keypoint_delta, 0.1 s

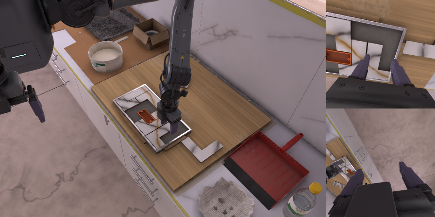R -334 490 384, 0 100 0, -92 0 -40, 94. L 22 896 681, 0 100 1, 60 1 -80, 54. Base. Camera 975, 0 76 66, 100 0 0

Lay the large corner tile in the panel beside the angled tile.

R500500500 L551500471501500501501500501 B500500500
